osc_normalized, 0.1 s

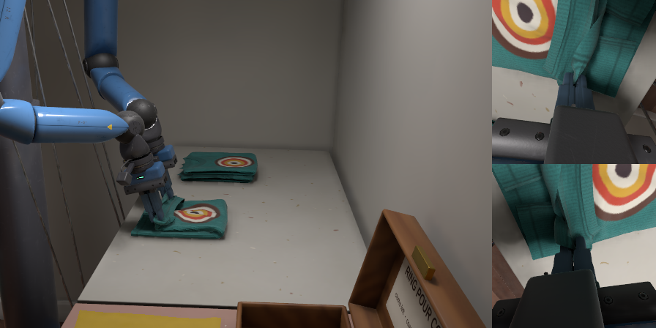R 271 -97 51, 27 1 -96, 96 3 27, 7. L 268 43 50, 27 1 -96, -96 -2 -27, 4. Base. Camera 551 -1244 580, -6 95 -32, 100 7 2

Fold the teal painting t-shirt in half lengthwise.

[-0.008, 0.003, -0.015, -0.004, 0.007, 0.001, 0.83, -0.009, 0.001, -0.016, 0.000, 0.000, 0.000, 1.00, 0.000, 0.000, 0.000]
